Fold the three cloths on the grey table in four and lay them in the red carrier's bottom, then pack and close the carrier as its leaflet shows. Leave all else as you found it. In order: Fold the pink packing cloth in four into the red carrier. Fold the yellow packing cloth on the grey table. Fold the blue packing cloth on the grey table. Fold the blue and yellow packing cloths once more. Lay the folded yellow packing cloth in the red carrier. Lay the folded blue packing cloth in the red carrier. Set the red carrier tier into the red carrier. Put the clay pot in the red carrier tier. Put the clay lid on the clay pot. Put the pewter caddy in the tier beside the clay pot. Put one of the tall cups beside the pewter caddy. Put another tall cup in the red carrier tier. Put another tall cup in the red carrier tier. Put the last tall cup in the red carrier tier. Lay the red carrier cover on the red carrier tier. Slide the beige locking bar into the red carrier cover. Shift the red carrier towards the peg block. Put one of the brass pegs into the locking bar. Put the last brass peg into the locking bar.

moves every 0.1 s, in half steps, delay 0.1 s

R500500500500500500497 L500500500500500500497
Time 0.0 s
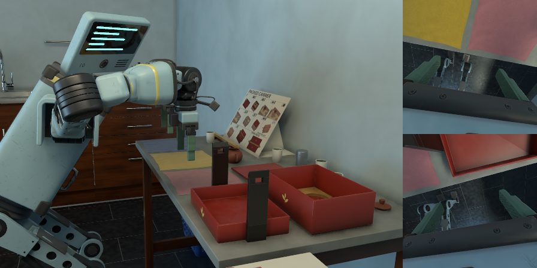C513 R489576519500600499528499404110e430528471 L469577606500600500528500404110e441535678

R500500504500504500500 L503500501500504500500
R503502512500512500495 L507502500500512500495
R507502522500522500500 L514506500500522500500
R512504530500530500495 L519508500500530500495
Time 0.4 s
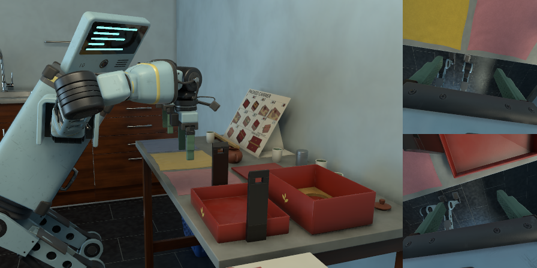C513 R490576521500600499522499402102e430527472 L470577606500600500522500402102e441535677

R512504535500534500500 L522508501500534500500
R512504537500536500495 L522508501500534500495
R511504536502536499500 L522508501500536500500
R512504535502534499494 L522508501500536500494
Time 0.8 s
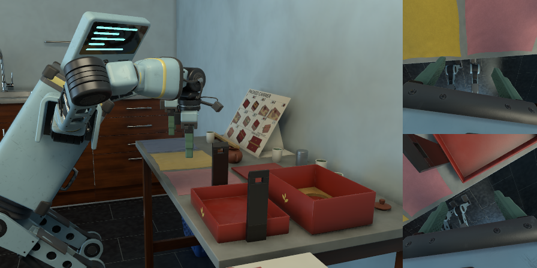C513 R492577529500600499497499400092e434520477 L474579606500600500497500400092e442538676

R512504535500534500500 L522508501500534500500
R512504537500536500495 L522508501500534500495
R514504536502536499500 L523508502500536500500
R512504535502534499495 L522508501500536500495e500500493
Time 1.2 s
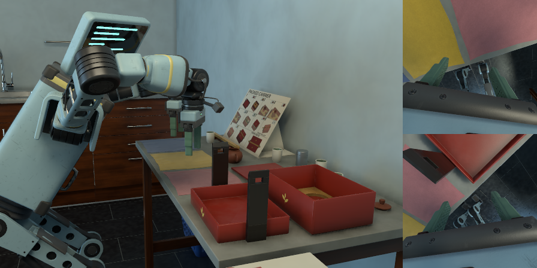C513 R495578537500600499467499406081e438512486 L480581607500600500467500405081e443541673

R512504535500534500500 L521508499500534500500e501498490
R511502536500534500495 L522506501499534498495
R511504536500536500500 L522508501500536500500
R514504536502536499494e522498524 L522508501500536500494
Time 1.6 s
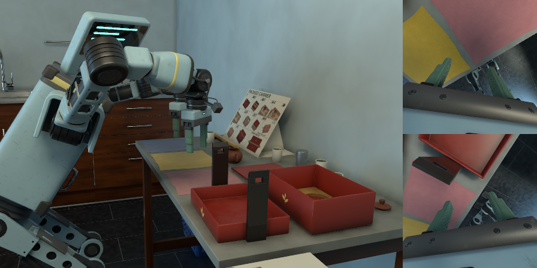C513 R498579544500600499447499415071e441509492 L484582607500600500447499415071e444542672

R514504536502534499500e527510516 L523508499502534499500
R512506535503534501495e527510516 L523508499500534500495
R511506533500534500500e525508517 L521508499500534500500
R510508531500532500495e527512516 L520510502499532498495
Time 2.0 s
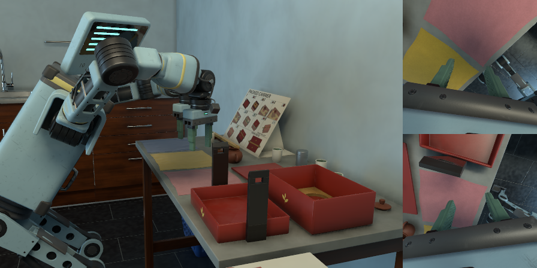C513 R501580553500600500424500435060e448509498 L489584607499600500424500435060e444544668

R511512529500528500500e526514514 L517514501499528498500
R512516526500526500500e526518512 L515518502500526500500
R513528525500526500500e530526510 L517526501500526500500
R518546524502526499500e535530514 L518540503500526500500
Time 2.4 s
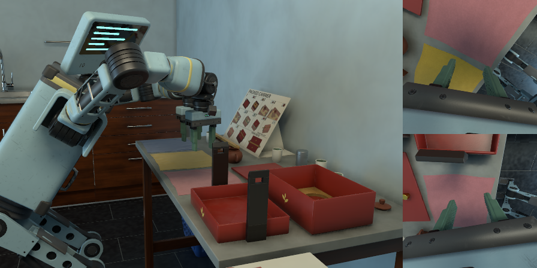C513 R503583558500600499414499450055e452512501 L492587607500600500414500450055e445545667

R519562523502524499500e534528516 L515552502500524500500
R521570518500518500497e535536514 L513558501500518500497
R519574512500514500500e534542509 L511562502500514500500
R517576508500514500500e532544510 L509564504502512499500
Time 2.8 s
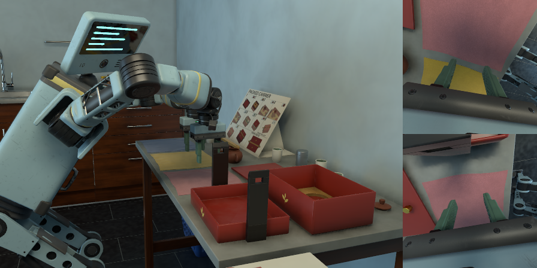C513 R507597563500600499407499464052e460518504 L496599607500600500407500464052e446551666

R515566509502512499500e526540507 L508554502499510498500
R511550507502508499500e520534506 L506542501500508500500
R507528503e511518502 L504524502500506500500
R503510501500502500500e504504502
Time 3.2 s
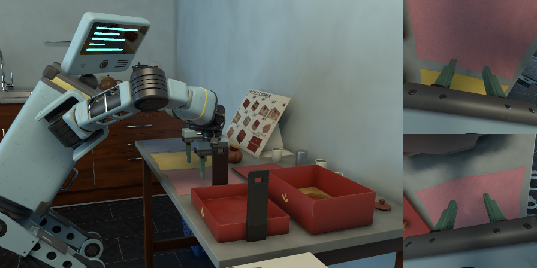C513 R510610564500600500404500471052e466528506 L497610608500600500404500472052e446558666

Re501500502
hold
R500500500
R500504500 L500502500
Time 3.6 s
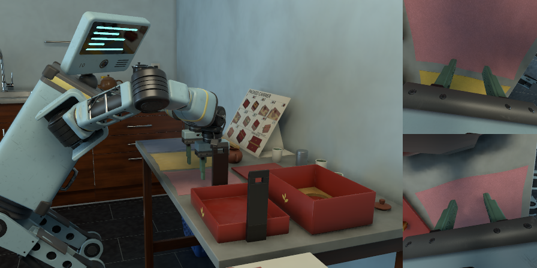C513 R510610565500600500404500472052e467528506 L497610608500600500404500472052e446558666

R500508500 L500508500
R500516500 L500516500
R500522500 L500522500
R499526498 L499526498
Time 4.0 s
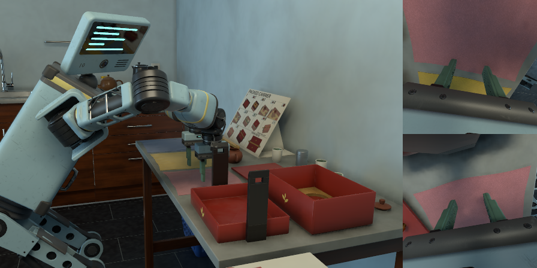C513 R510612565500600500404500472052e467528506 L497612608500600500404500472052e446559666

R499526498 L499526498
R500520500 L500522500
R498516501 L500516500
R500510500 L500510500
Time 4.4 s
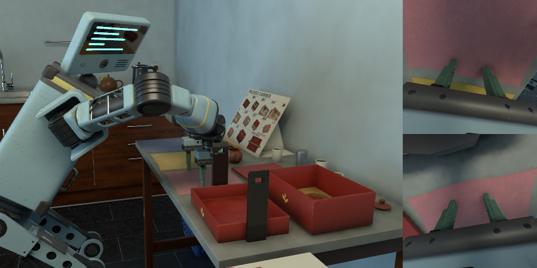C513 R510617564500600500404500472052e468530507 L497617608500600500404500472052e446562666

R500504500
hold
hold
R500502500 L500502500
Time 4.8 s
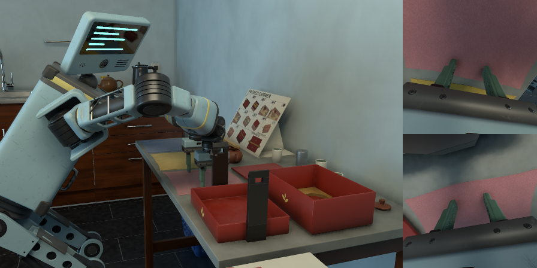C513 R510618564500600500404500472052e468531507 L497618608500600500404500472052e446563666

R500504500 L500504500
L500504500
hold
hold
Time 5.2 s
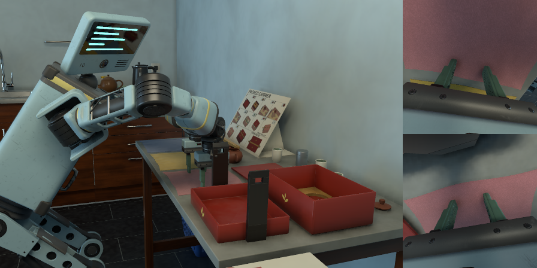C513 R510619564500600500404500472052e469531507 L497619608500600500404500472052e446563666

R500502500 L500502500
R500504500 L500504500
hold
hold
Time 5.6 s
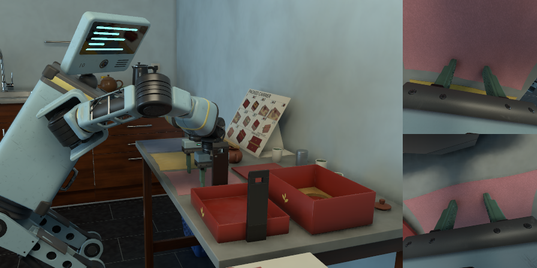C513 R510619564500600500404500472052e469531507 L497619608500600500404500472052e446563666

R500502500
R500504500
hold
L500504500
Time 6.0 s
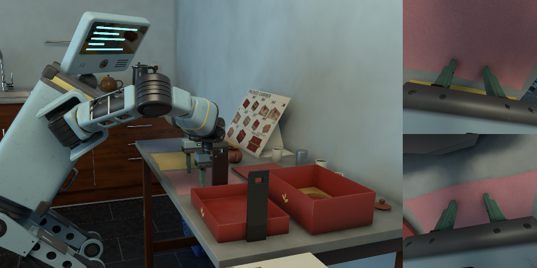C513 R510619565500600500404500472052e469531507 L497619608500600500404500472052e446563666

hold
hold
R500504500500500500492 L500502500500500500492
hold
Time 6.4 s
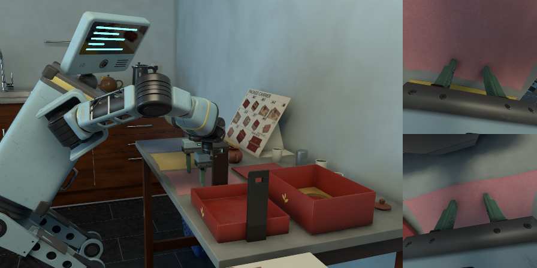C513 R510619565500600500404500472052e469531507 L497619608500600500404500472052e446563666

hold
hold
R502504499500500500494 L501504502500500500494
hold
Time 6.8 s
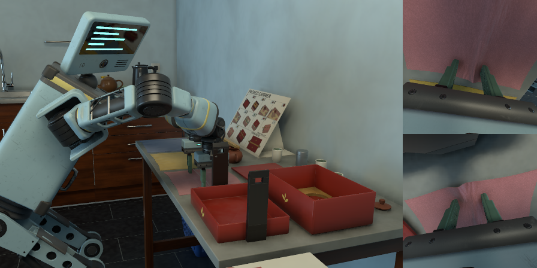C513 R510619565499600500404499472039e469531507 L497619608500600500404500472038e446563666

hold
hold
R500504500500500500493 L500502500500500500493
hold
